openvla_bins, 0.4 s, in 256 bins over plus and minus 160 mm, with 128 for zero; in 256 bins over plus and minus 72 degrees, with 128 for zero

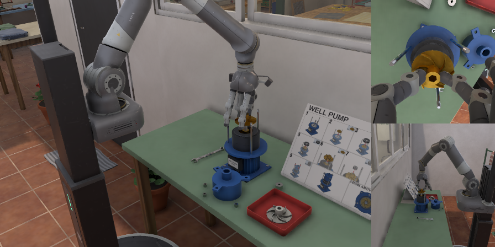R 231 -41 1443, 8 89 45, -57 41 -71, 20, tips 0 -23 175, 30 95 176, 0 20 177, -30 96 176. Camera 891, -8 -89 -45

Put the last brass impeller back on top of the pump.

130 149 139 128 128 128 8 128 128 128 128 128 128 128 128 128 128 128 128
